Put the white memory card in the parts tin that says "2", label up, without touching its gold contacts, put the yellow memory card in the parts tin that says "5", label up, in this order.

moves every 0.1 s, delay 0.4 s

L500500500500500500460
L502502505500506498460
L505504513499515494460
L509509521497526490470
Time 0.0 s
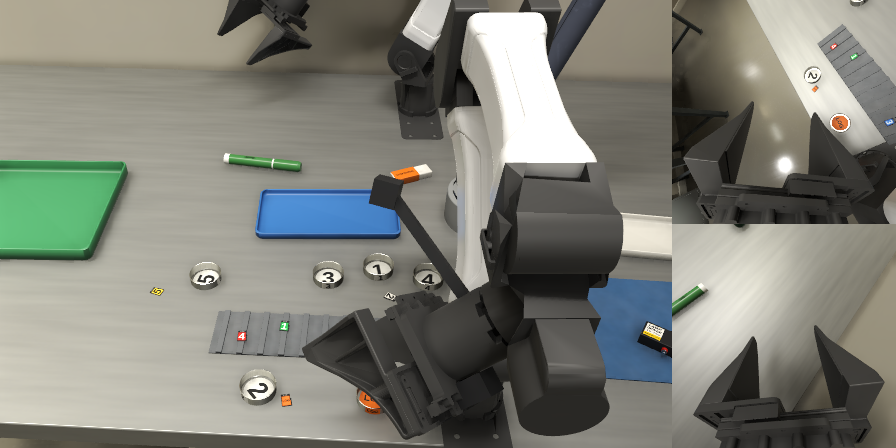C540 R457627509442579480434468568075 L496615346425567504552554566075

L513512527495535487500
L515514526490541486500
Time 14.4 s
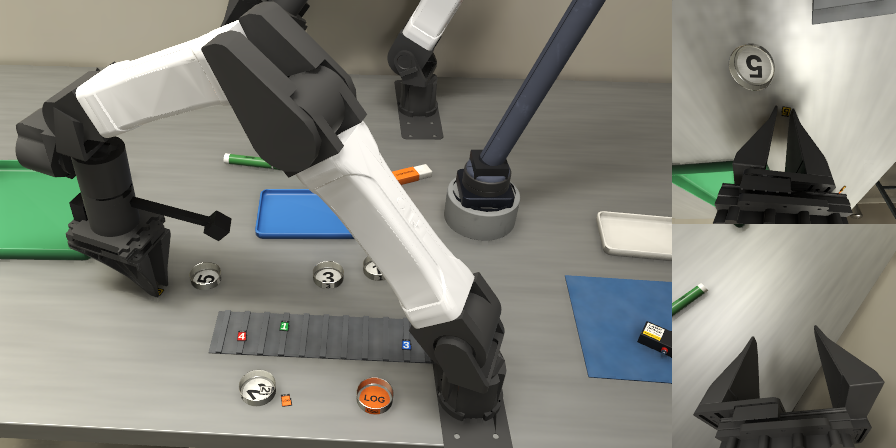C540 R457627509442579480434468568075 L444653399499600505467505406014

hold
hold
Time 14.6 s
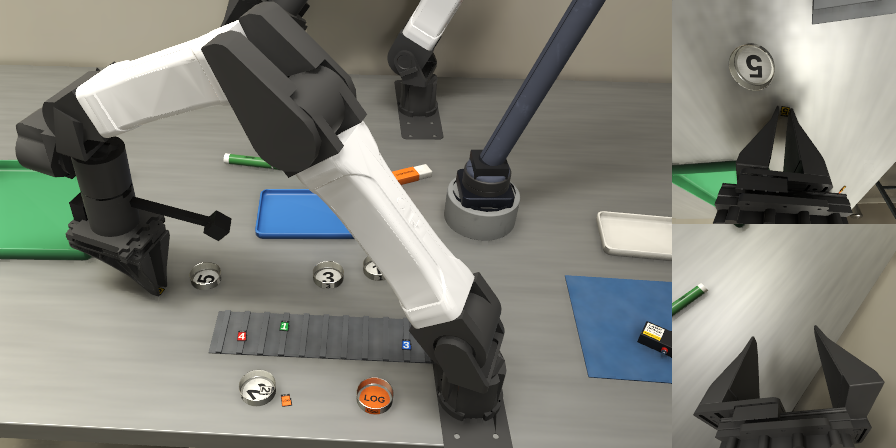C540 R457627509442579480434468568075 L444653399499600505467505406011

hold
L501513497499500499500
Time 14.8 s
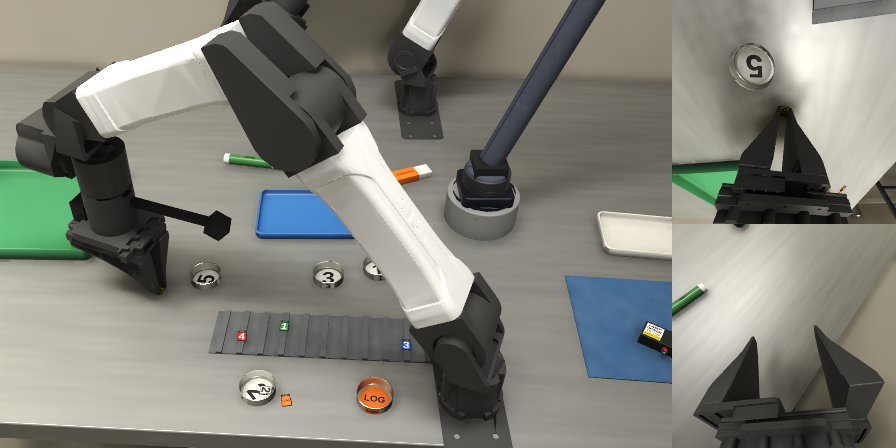C540 R457627509442579480434468568075 L444653399499600505467505406010

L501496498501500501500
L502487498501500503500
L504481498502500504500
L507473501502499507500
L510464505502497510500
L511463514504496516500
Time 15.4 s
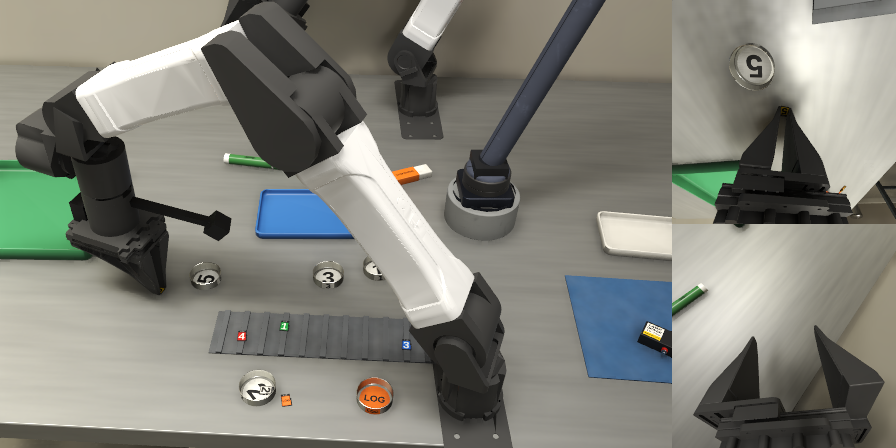C540 R457627509442579480434468568075 L444653399499600506467505406010

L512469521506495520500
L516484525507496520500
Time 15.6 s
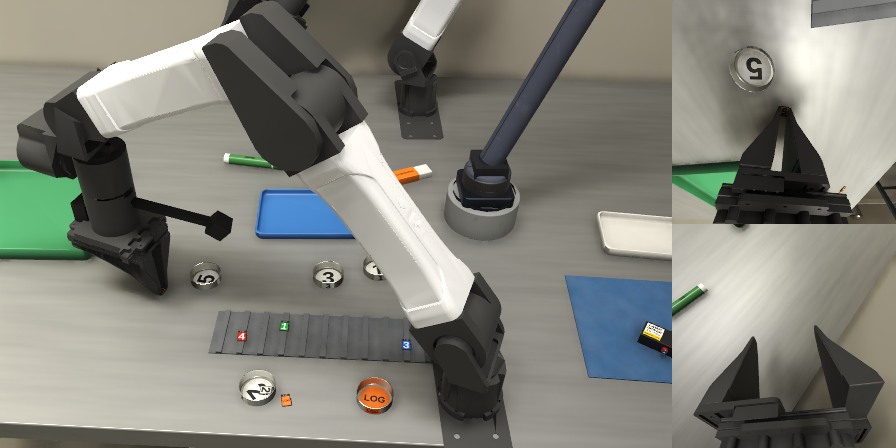C540 R457627509442579480434468568075 L445652399499600506467505406010

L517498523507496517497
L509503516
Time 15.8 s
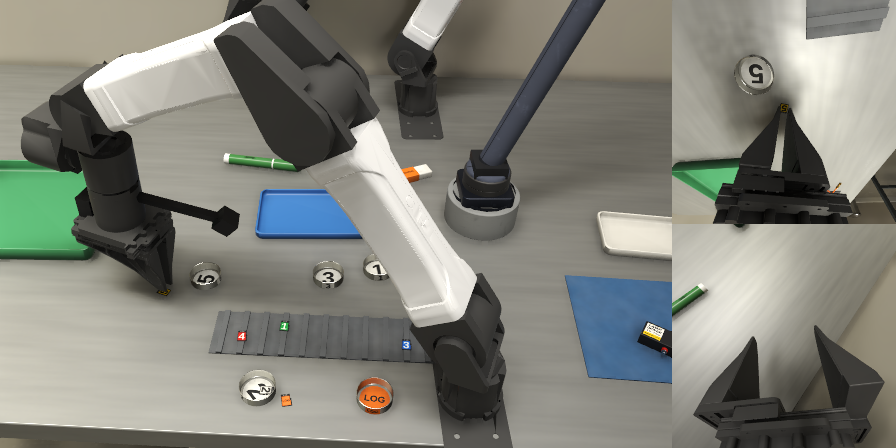C540 R457627509442579480434468568075 L447647399495600507468505405010

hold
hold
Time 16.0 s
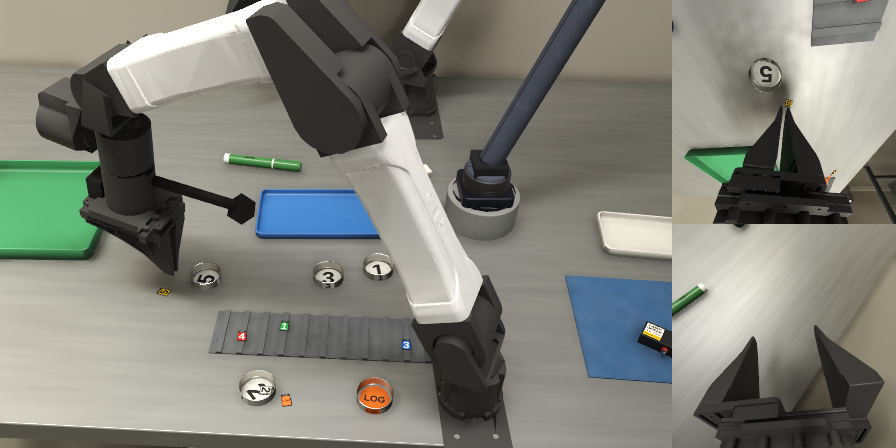C540 R457627509442579480434468568075 L451644402488599509468505405006

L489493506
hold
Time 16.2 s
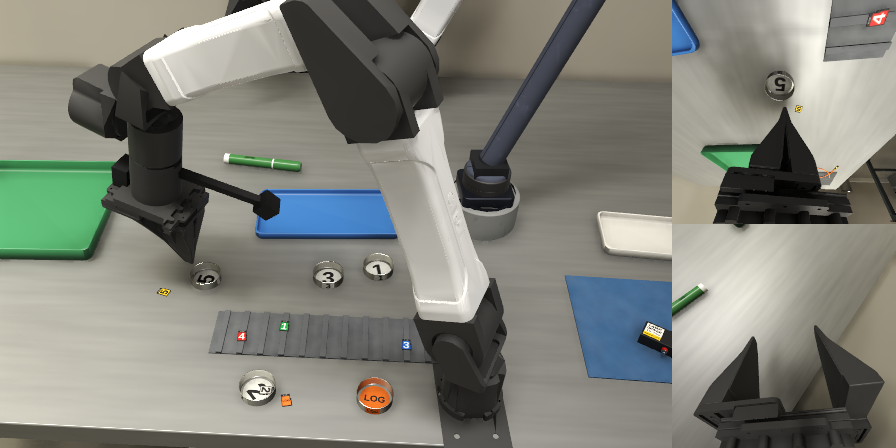C540 R457627509442579480434468568075 L456645404484598511468506405000

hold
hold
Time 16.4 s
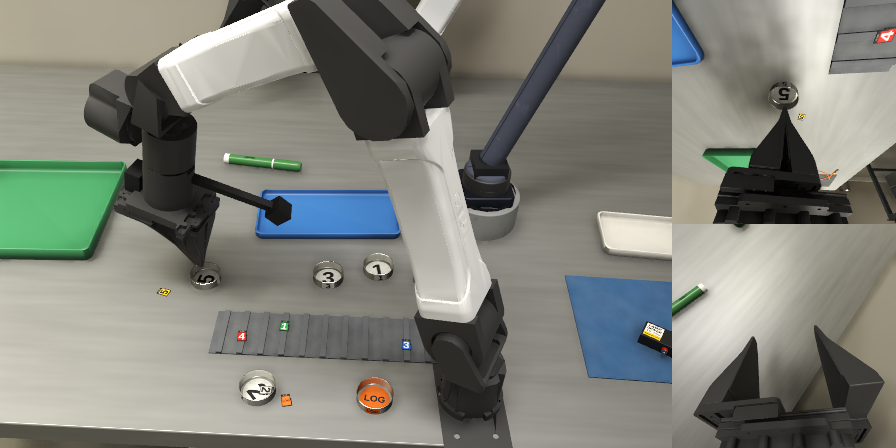C540 R457627509442579480434468568075 L456647405483598512470506405000

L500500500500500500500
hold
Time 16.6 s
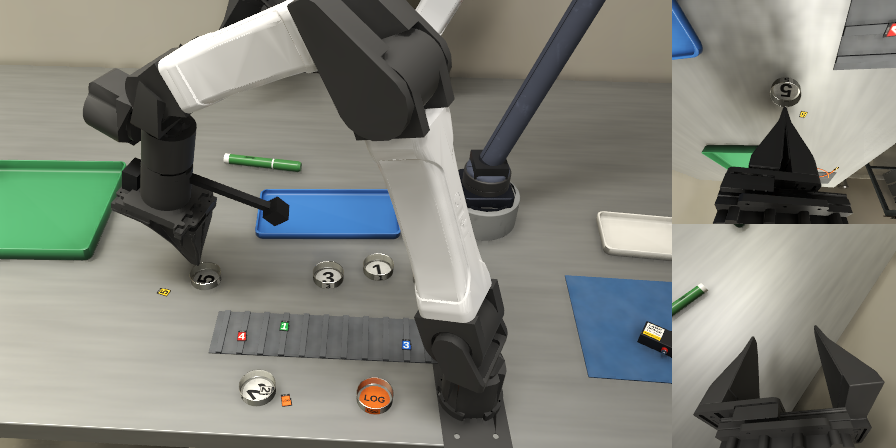C540 R457627509442579480434468568075 L455647405481597513470507405000

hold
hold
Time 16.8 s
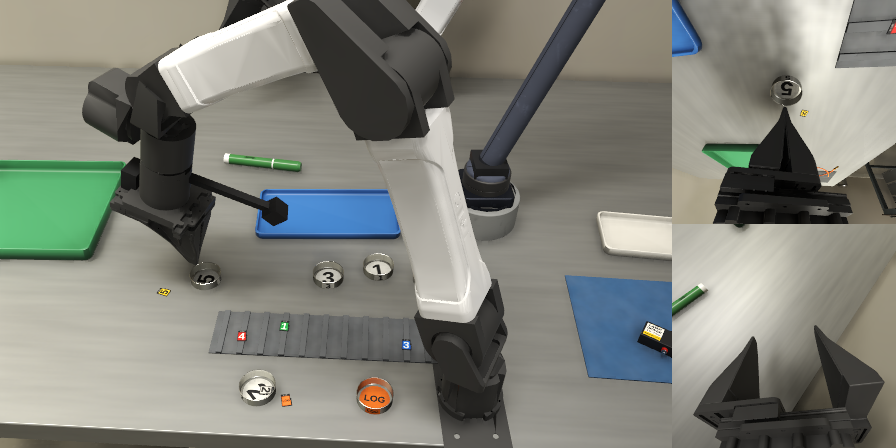C540 R457627509442579480434468568075 L454647405481597513470507405000

hold
L501499498499501498521
L503499490496503490500
L504499481493506481500
L498502476492508477500
L491509474493508477500
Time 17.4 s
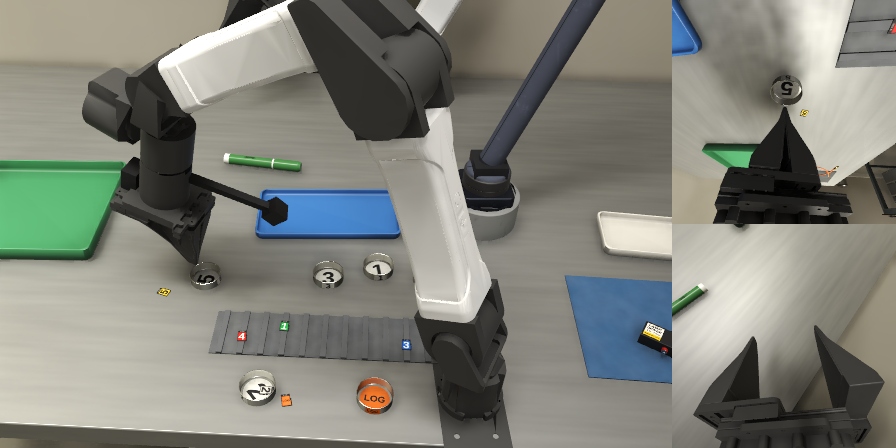C540 R457627509442579480434468568075 L454647405481597513470507405000

L490515477496507483500
L489516485498505490500
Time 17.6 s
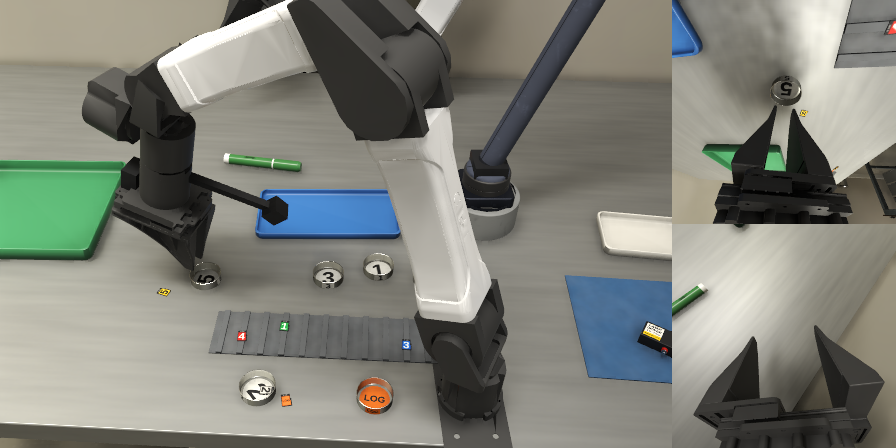C540 R457627509442579480434468568075 L454646404484598511469506405021

L492512492500504495500
hold
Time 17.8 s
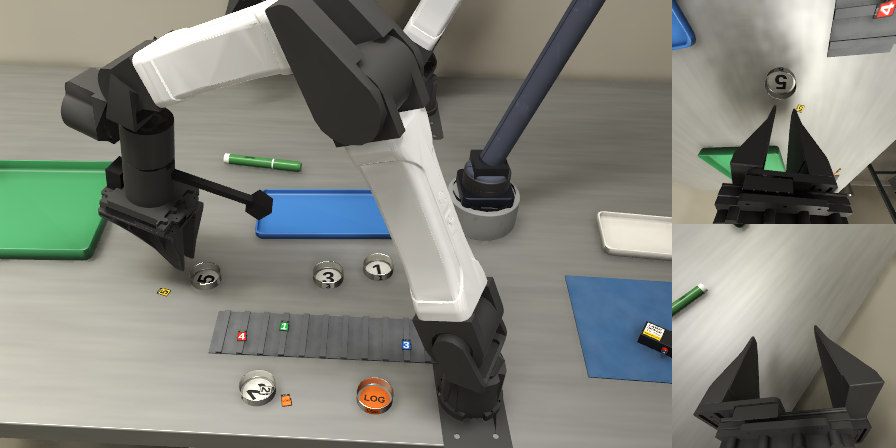C540 R457627509442579480434468568075 L450646402492599508467505406021

hold
hold
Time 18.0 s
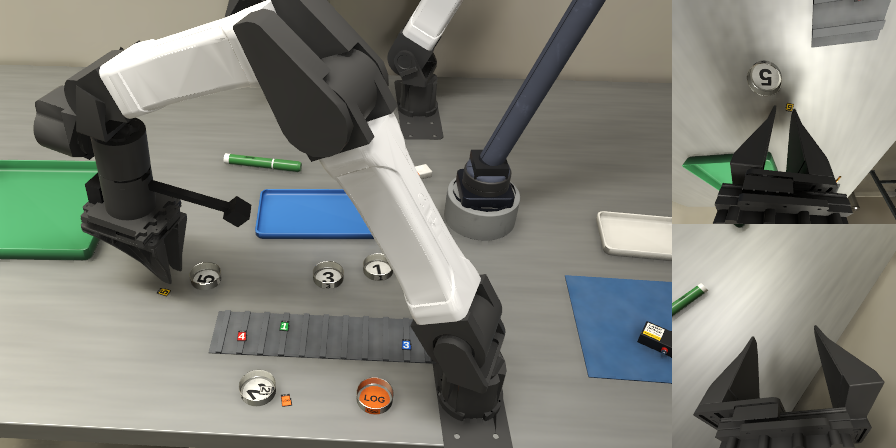C540 R457627509442579480434468568075 L448649398498600506466505406021

L494507500501500499500
L491510500500499499500
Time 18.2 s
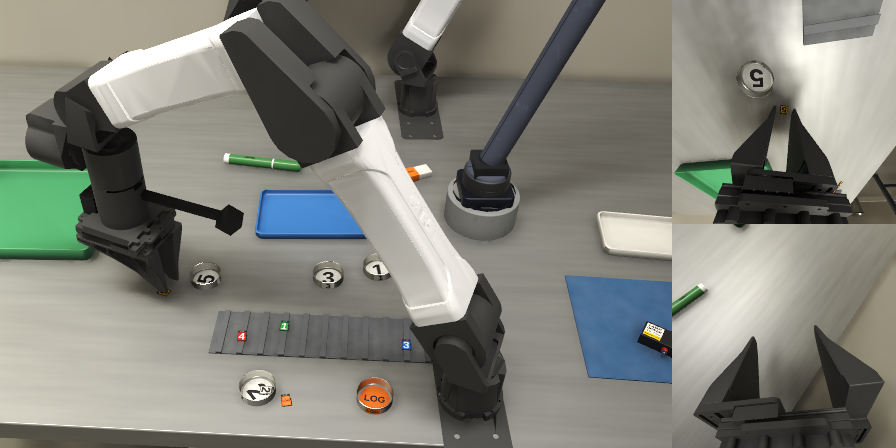C540 R457627509442579480434468568075 L447650398499600506465505407021

L490513500500498499500
L491517499499498498500
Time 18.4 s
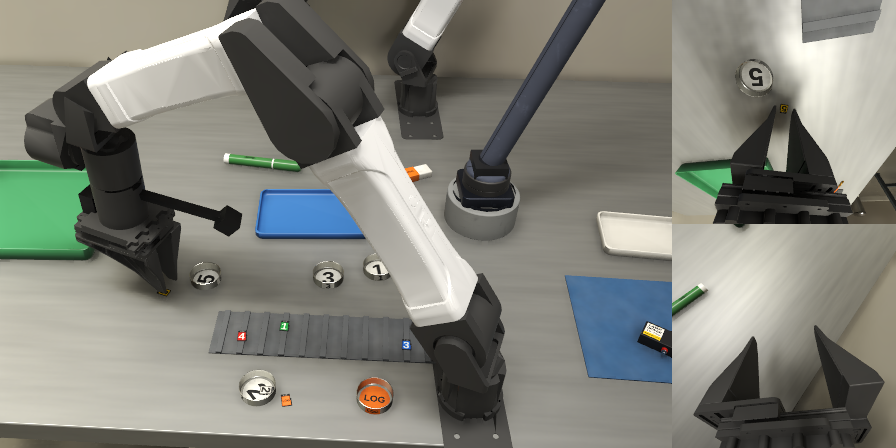C540 R457627509442579480434468568075 L447649398499600506464505407021

L495529497498499497500
L496538495497499496500
L496536495
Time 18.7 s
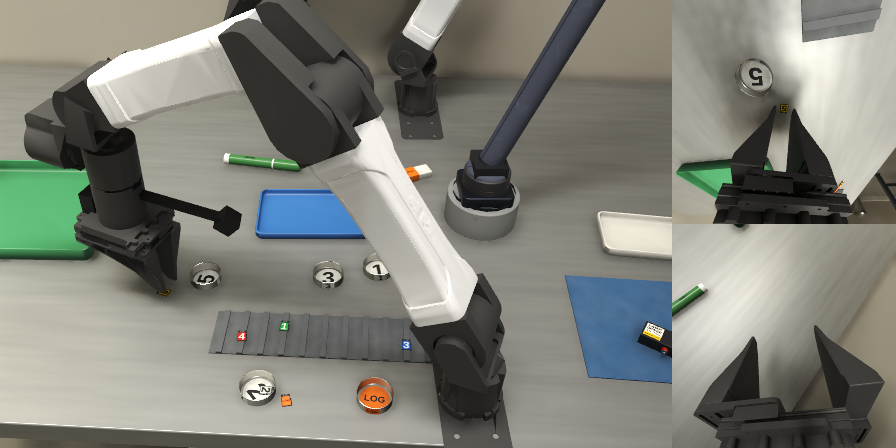C540 R457627509442579480434468568075 L447650398499600506464505407021

L495534495
hold
